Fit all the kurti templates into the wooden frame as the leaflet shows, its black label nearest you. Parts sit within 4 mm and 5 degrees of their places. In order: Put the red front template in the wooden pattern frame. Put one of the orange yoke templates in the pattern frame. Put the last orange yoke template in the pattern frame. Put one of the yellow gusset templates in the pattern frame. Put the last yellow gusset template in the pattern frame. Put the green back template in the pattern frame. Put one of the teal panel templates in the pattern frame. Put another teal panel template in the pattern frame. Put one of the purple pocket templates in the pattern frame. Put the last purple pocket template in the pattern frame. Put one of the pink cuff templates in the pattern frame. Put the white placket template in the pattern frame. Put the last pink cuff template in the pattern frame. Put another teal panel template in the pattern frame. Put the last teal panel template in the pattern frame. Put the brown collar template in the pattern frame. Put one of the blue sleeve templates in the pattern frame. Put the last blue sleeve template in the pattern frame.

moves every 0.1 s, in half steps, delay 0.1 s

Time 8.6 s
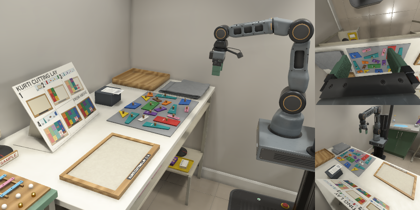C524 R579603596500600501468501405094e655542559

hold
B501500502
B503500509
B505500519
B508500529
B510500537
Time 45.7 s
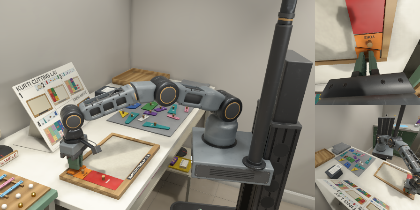C524 R431660462500600501470501405010e507596495

R497506495
R499504498
hold
hold
R500502500501500498515
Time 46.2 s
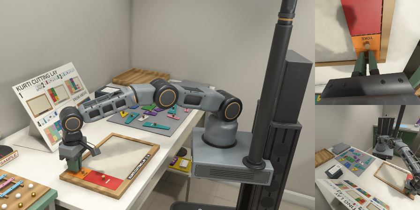C524 R430661461500600501470501405010e507598495

hold
R500502500500500500500
hold
hold
hold
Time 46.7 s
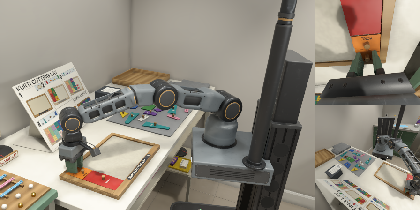C524 R430662461500600501470501405025e507598495

R500490500
R500470500
R502462507
R508470523500498500500
R515482546500496500500
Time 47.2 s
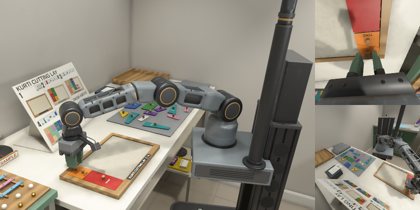C524 R431656463500600501471501404025e508593496

R522488572500494500500
R530488595500494500500
R537490614500492500500
R540492623500490500500
R541494625501490498500
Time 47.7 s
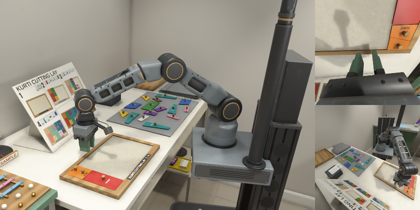C524 R439653490500600501478500403025e516572510

R541494625501490498500
R541496625500490500500
R541498625500492500500
R539498625501492498500
R539498625501490498500
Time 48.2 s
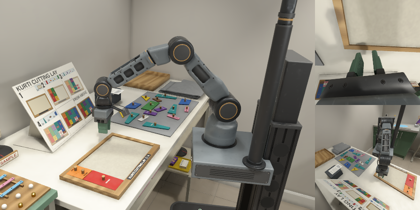C524 R450652524500600500486500401025e524560525

R539500627501490498500
R539500627500490500500
R539500625502490501500
R541500625502490499500
R539502625501492498500
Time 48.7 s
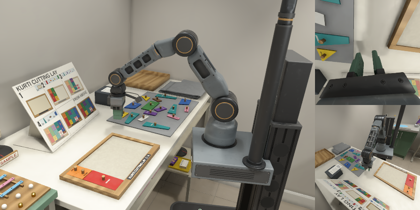C524 R462651562500600500497500400025e530557539

R539502627500492500500
R539502627500490500500
R539502625502490501500
R537504626502490501500
R537506626501490498500
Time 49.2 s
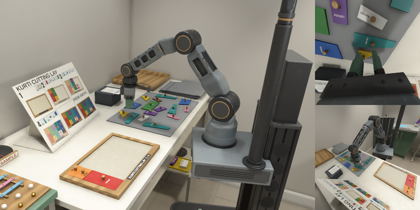C524 R472652596500600500506500400025e533559553

R539506627501492498500
R539506627502492501500
R539506625502490501500
R537508626500490500500
R537510626500490500500
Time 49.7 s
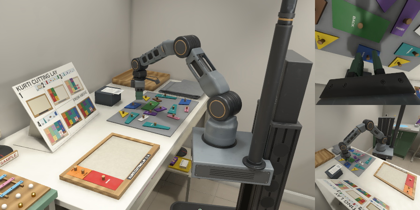C524 R482654627500600500514500401025e534569570

R536512615502492501500
R530514595502494501500
R520514571502494501500
R511512545
R506508523501498498500
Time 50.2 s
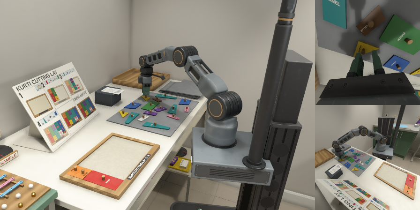C524 R489657650500600500520500402025e535583583

R502506507
R499502502
hold
hold
R496510499499500502500
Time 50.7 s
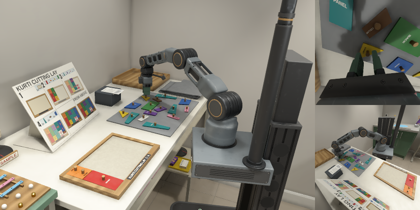C524 R489658651501600500520500402025e535584584

R496520499
R496524499
R498522499
hold
R500504500
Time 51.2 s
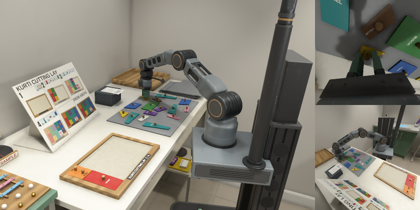C524 R488663651500600500520500402025e534587585

hold
hold
R500500500500500500475
hold
hold
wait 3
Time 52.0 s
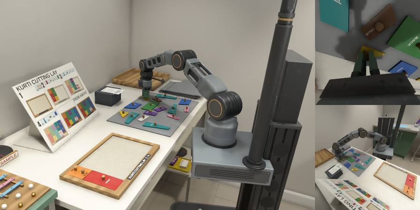C524 R488663651500600500520500402010e534587585

hold
hold
R500488500
R500466500
R498458491502502501500
R497468476500506500500
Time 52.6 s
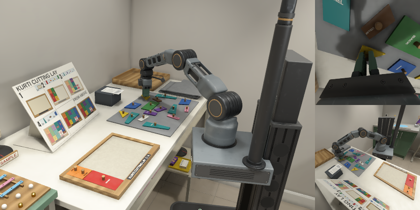C524 R488658651500600500520500402010e535583583

R496482451500512500500
R493486427500518500500
R492486402500524500500
R489488384498528499500
R488490375498530499500
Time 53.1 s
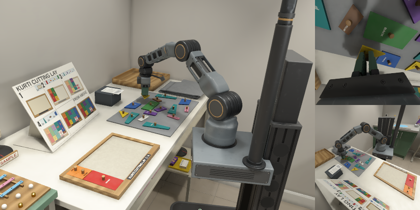C524 R487653632500600501504501400010e537567570

R489490371498530499500
R489492371498530499500
R488494373498530499500
R486494373500530500500
R487494371500530500500
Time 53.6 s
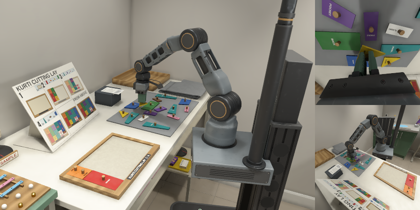C524 R484651594500600501473501404010e541554551

R489496371498530499500
R488498373498530499500
R486496373498530499500
R486496373498530499500
R486498373498530499500
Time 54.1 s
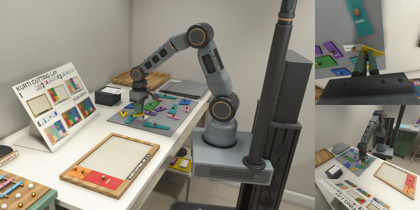C524 R481650559500600501447501415010e545548537

R486500373498530499500
R487500371500530500500
R487500371500530500500
R485498372498530499500
R485500372498530499500
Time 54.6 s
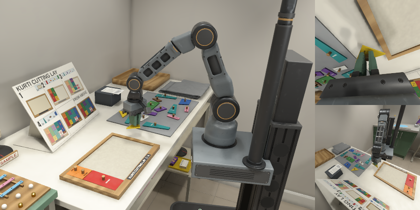C524 R478650527500600501427501431010e545547525

R485502370498530499500
R485502370500530500500
R485502372500530500500
R485504370498530499500
R485506370498530499500
